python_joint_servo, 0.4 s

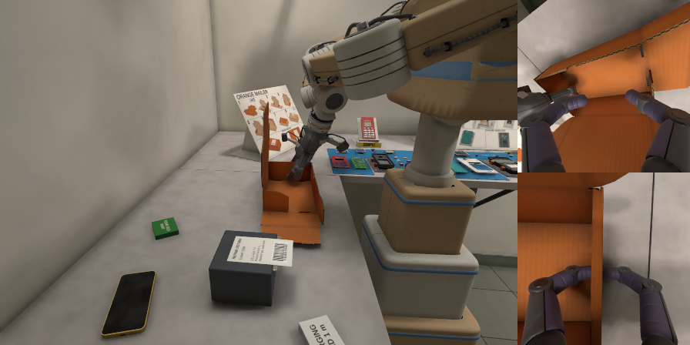R joints 69 12 -114 91 -54 -46 -105, 400 -132 15, 43 0 -90, -2 -100 -1, 4, tips 0 -17 130, 0 4 130. L joints 69 18 -89 103 -66 -30 54, 361 40 110, 20 -33 -92, 38 89 -24, 51, tips 0 38 139, 0 -29 131. Torso joints 594. Base. Camera 414 800 412, 9 -92 -38, -100 -9 -1
right.servo_j([1.211, 0.216, -1.996, 1.592, -0.942, -0.808, -1.829])
right.gripper.move(0.004)
right.move_thumb(0.000, -0.017, 0.130)
right.move_index(0.000, 0.004, 0.130)
left.servo_j([1.200, 0.311, -1.552, 1.794, -1.143, -0.516, 0.937])
left.gripper.move(0.051)
left.move_thumb(0.000, 0.038, 0.139)
left.move_index(0.000, -0.029, 0.131)
torso.move(0.594)
base.move(0.000, 0.000, 0.000)

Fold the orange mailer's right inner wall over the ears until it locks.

right.servo_j([1.211, 0.219, -1.996, 1.595, -0.937, -0.808, -1.831])
right.gripper.move(0.000)
right.move_thumb(0.000, -0.004, 0.121)
right.move_index(0.000, -0.014, 0.116)
left.servo_j([1.212, 0.287, -1.566, 1.740, -1.201, -0.582, 1.049])
left.gripper.move(0.038)
left.move_thumb(0.000, 0.031, 0.135)
left.move_index(0.000, -0.022, 0.129)
